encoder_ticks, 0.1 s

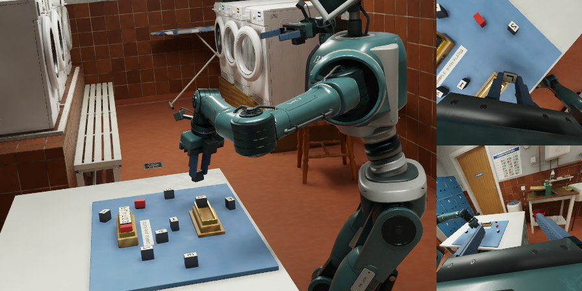R joints 7 44 69 133 -67 89 -6, 295 -355 406, 78 61 -9, 62 -79 0, 110. L joints 79 58 -80 120 -103 76 23, 439 182 121, 25 -20 -95, -64 -77 0, 27. Torso joints 410. Base. Camera 21 1641 617, 23 -93 -27, -97 -22 -8
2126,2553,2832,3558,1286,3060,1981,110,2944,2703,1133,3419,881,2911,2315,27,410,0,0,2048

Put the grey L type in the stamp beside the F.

2126,2552,2831,3558,1286,3060,1980,110,2935,2756,1143,3413,937,2890,2141,1,411,0,0,2048
